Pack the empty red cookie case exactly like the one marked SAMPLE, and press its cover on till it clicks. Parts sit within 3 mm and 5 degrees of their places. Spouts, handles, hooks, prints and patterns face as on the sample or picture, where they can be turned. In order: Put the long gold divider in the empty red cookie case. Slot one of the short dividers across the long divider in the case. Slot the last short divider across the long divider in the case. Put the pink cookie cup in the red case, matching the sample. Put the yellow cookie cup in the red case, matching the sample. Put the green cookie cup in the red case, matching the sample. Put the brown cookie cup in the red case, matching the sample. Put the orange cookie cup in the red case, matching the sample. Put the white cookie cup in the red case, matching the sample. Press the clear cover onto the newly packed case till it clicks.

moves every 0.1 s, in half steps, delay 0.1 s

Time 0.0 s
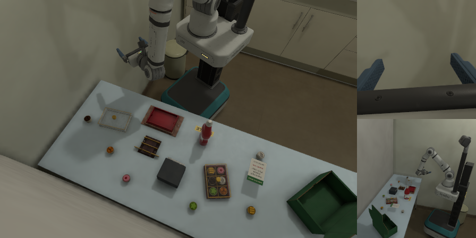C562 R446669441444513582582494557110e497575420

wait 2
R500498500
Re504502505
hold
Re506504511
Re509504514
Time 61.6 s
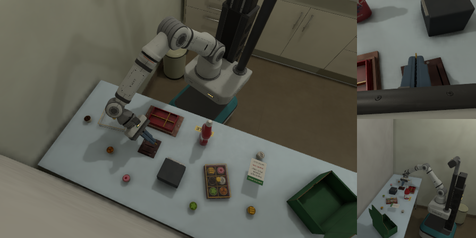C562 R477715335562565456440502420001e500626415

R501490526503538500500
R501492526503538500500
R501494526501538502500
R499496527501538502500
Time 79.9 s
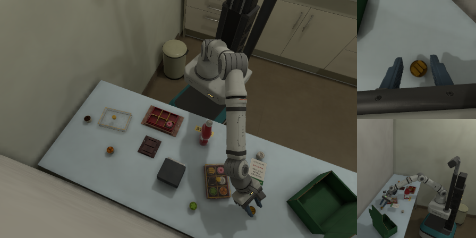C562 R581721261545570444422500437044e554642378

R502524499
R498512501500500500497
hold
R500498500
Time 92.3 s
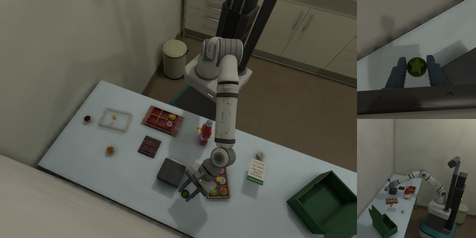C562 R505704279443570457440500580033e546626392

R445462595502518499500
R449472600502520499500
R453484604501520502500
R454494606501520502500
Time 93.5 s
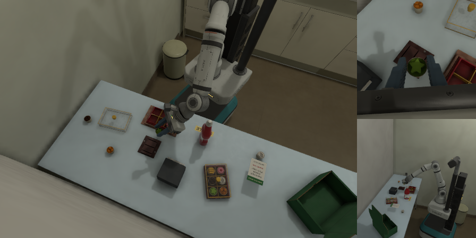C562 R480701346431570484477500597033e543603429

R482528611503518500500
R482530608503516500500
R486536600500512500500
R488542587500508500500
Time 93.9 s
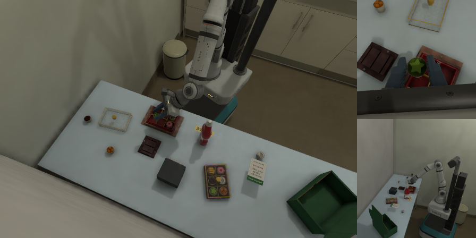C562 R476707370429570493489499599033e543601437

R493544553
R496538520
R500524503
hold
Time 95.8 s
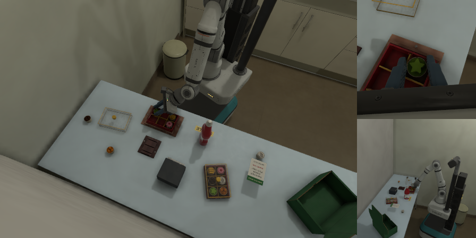C562 R476722379429571496493499600033e539603429

hold
hold
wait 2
R498482501500500500508
R492466499
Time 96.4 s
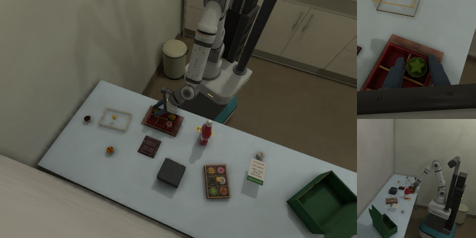C562 R476722379429571496493498600043e539603430

R459462496498500501500
R421472492
R397484488500498503500
R392492488500496506500
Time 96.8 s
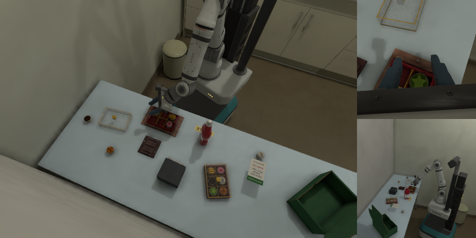C562 R464715378429570496493499600047e535603432

R389496488500494506500
R387498489500494506500
R387498489498496507500
R389498488498496507500
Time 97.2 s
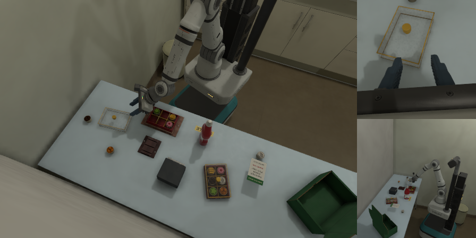C562 R441714376427568493489499599047e524607428

R389498488500496506500
R389498488500496506500
R388498486500496506500
R389498488498494504500
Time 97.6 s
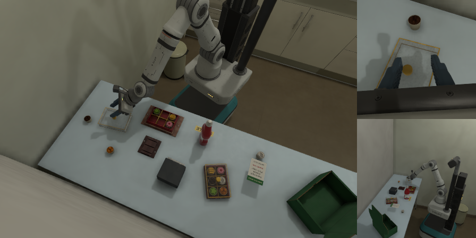C562 R418714374425565491487499599047e511614424

R395500488498496504500
R403500489498498504500
R427502489498498504500
R454504492
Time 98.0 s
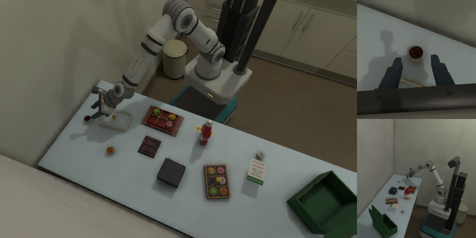C562 R396714371423563489485499599047e500622422

R479502497
hold
hold
hold
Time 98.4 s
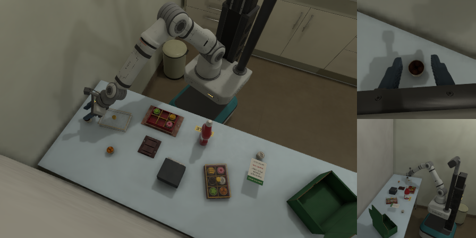C562 R392715371423562488484500599047e498623422

hold
R492508497500498500497
R486520493500498500496
R483536493
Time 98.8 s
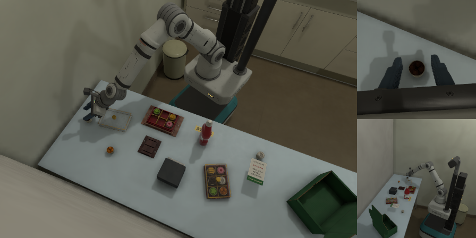C562 R391717370423563487483500599045e497625421

R488542495501498502500
R493538498501498502497
R499524498
R500510500500500500497
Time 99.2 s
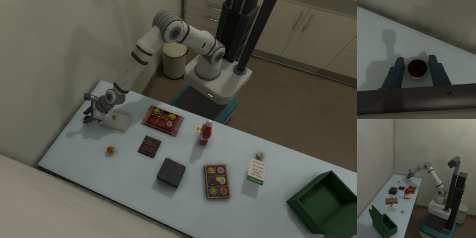C562 R389724369423562487483499598040e493629419

hold
hold
R500498500500500500497
hold
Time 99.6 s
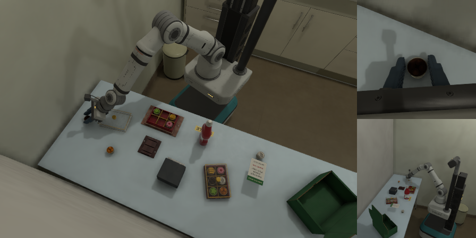C562 R389725369423562487483499598034e493629419

R500500500500500500497
hold
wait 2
R503480500
R506458500
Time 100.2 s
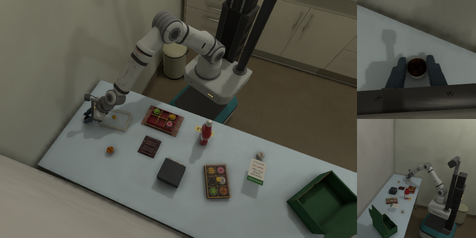C562 R389725369423562487483499598033e494628419

R520434501498502501500
R539424503
R571434505500504500500
R594456508502508499500
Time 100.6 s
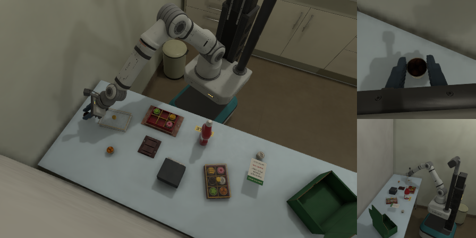C562 R395711370422562487483500599033e503619423

R607482508502508499500
R612496507500508500500
R613502508500508500500
R613502508500510497500
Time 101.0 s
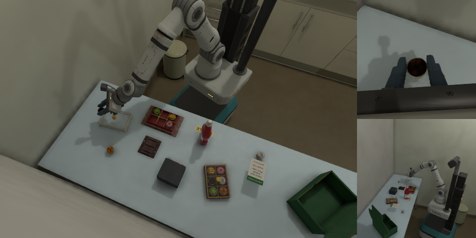C562 R417707371422562492489499599033e517611426

R613502508500510497500
R613502508500508500500
R613502508500508500500
R613502508502508499500
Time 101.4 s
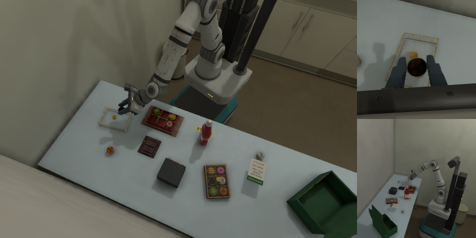C562 R441707373422562497495499600033e529606429

R614502507502508499500
R614502507502508499500
R613504508500508500500
R611508509500508500500
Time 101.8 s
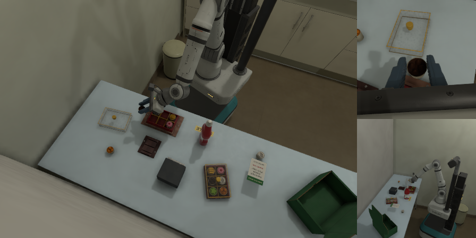C562 R465707374422562501501498600033e540603431

R602520507500506497500
R586534505500504497500
R552542502
R521540500500502500500
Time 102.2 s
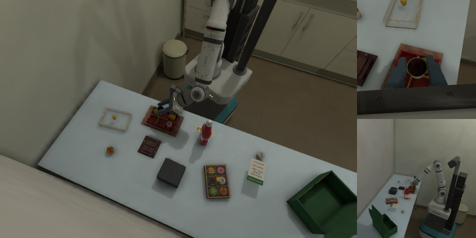C562 R484712376422562504504499600033e545603429

R503524500
hold
R500500500
hold
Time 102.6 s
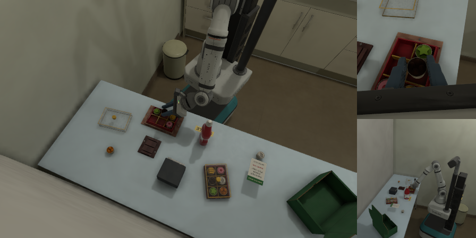C562 R486716376422562505505499600033e544604426

hold
hold
R501508502
R501518502
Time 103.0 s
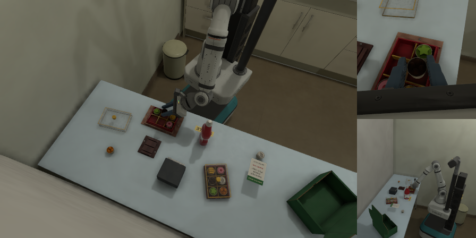C562 R486717376422562505505499600033e544604426

R500524500
R500522500
R500518500
R500512500
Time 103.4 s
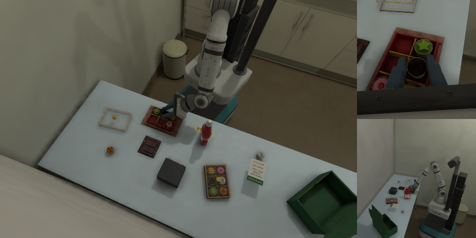C562 R486721376422562505505499600033e543606422

R500506500
hold
hold
R500500500500500500507
hold
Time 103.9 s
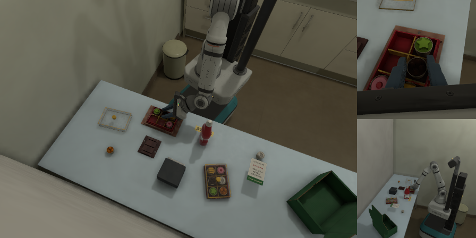C562 R486722376422562505505499600033e543606421

hold
hold
hold
hold
R500482500500500500508
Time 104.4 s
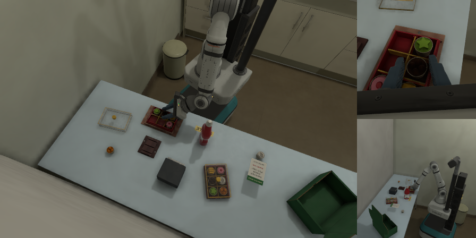C562 R486722376422562505505499600040e543606421

R495468497
R473464478500502500500
R446472456
R429484442500504500500
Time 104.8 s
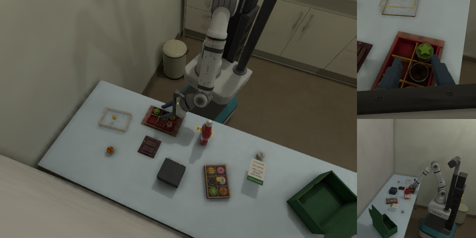C562 R482716373422562505506499600048e542606423

R422492438500506500500
R420498435498506501500
R420500435498506501500
R421498436498506501500
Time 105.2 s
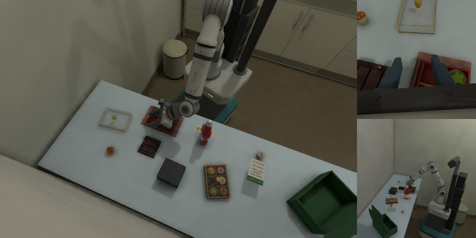C562 R465715359422563508510499600048e534612413

R420498435500506503500
R419500438500506503500
R421500436498504501500
R421500436498504501500
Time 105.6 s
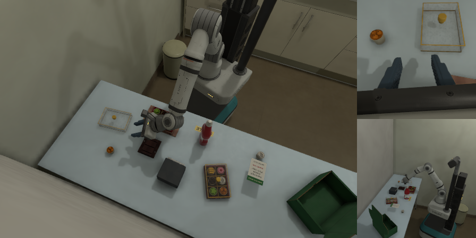C562 R448715346422562512515499599048e524621403

R422498435498506501500
R425500438
R434500446498504501500
R450500461
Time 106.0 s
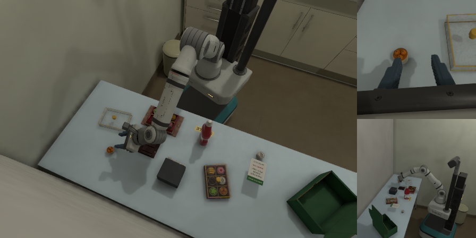C562 R432715333423562515518499598048e516633394

R468500472
R485498486
R496498495
hold
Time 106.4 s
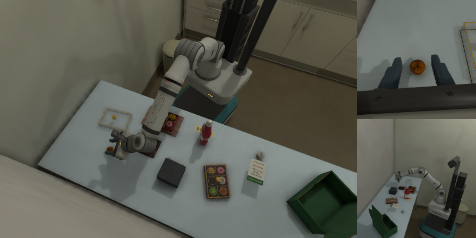C562 R426715328423562515519500598048e513638391

hold
hold
R491508502500502500497
R485520505500506500496
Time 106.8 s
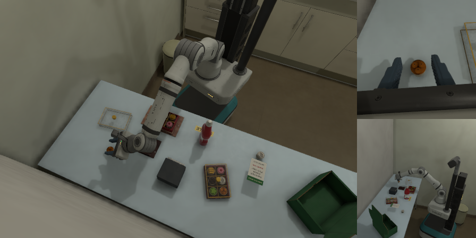C562 R426715328423562515520500598048e513638391

R483534504502510499500
R487540503500508500497
R494536502500506500500
R498526501500502500497
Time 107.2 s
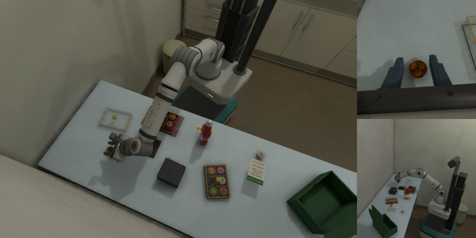C562 R423723329424562520525499597041e510644388

hold
R500504500
hold
R501500502500500500497
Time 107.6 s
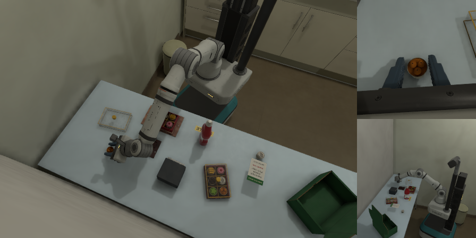C562 R423725329424562520525500597038e510645388

R501500502500500500496
R500498500500500500497
hold
R500500500500500500497
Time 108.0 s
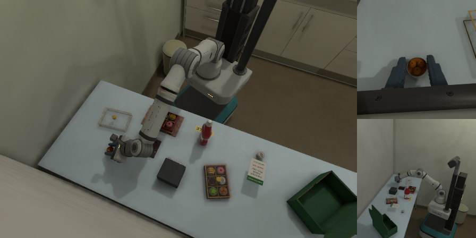C562 R423725329424562520525500597033e510645388

hold
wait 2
R503484503
R508468506500498500500
R527460522500490500500
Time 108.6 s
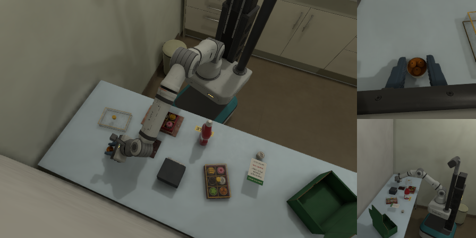C562 R424722330424562520525499597033e511642389

R544466539500482500500
R555474548500474500500
R556482547500468500500
R556486547500464500500
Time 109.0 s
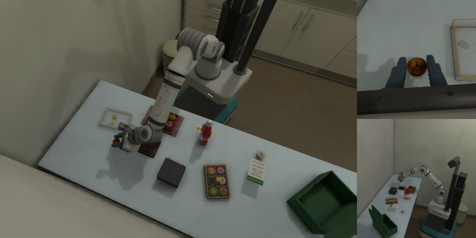C562 R434716338421562506507500600033e518626400

R558488548502464499500
R558490548502466499500
R559490547502466499500
R560488548500464500500
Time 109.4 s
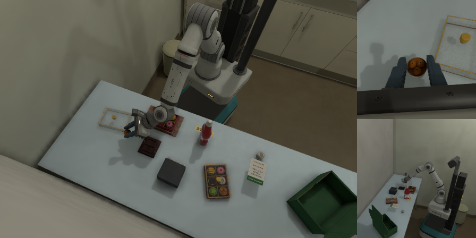C562 R446714348423562485481499598033e526613415

R560488548499464498500
R559488547500466497500
R556490544502466499500
R555492542500468500500
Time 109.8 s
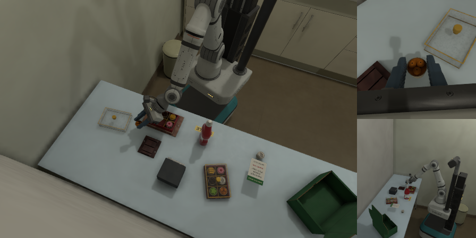C562 R459711358430562466456500590033e533604430

R552496542500472500500
R552504542500478500500
R548512540502482499500
R531522526
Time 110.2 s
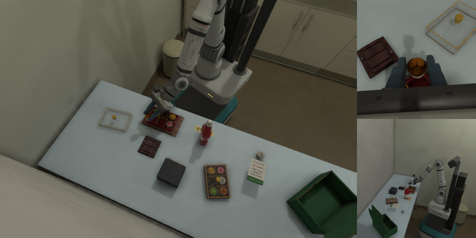C562 R470712367437563454441500581033e538601440

R511528509500496500500
R500522500
hold
hold
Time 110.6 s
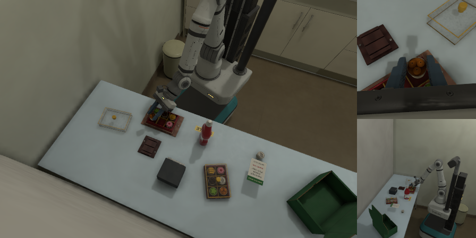C562 R472716368438563453440500580033e537601438

hold
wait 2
R502508499500502500500
R503518500
R503526500
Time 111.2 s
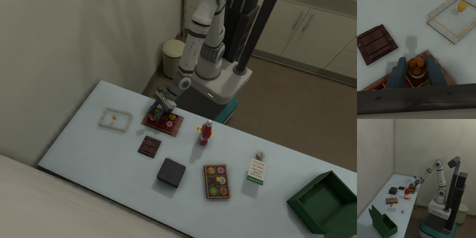C562 R472718368437563454441500581033e536602436

R501524502
R500518500
R500514500
hold
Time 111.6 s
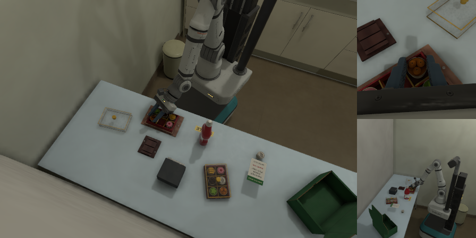C562 R472722368437563454441500581033e534603432

hold
hold
R500500500500500500507
hold
hold
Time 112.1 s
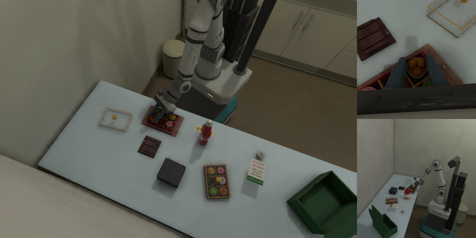C562 R472722368437563454441500581035e534603432

hold
hold
hold
R500480500500500500508
R505460496
